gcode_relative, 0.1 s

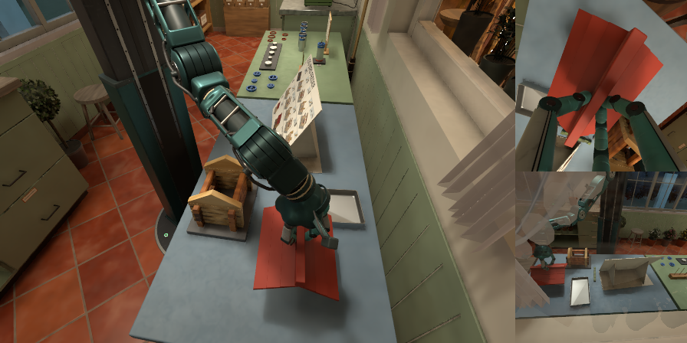R 617 -131 173, -3 0 -100, -85 -53 3, 12, tips 0 -26 153, 7 4 152, -8 5 150. Base. Camera 747 -400 666, -46 53 -71, 77 63 -3

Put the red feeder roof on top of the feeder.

G91 G1 X-21.3 Y0.9 Z9.5 A-1.1 B3.1 C-0.2 S0.0
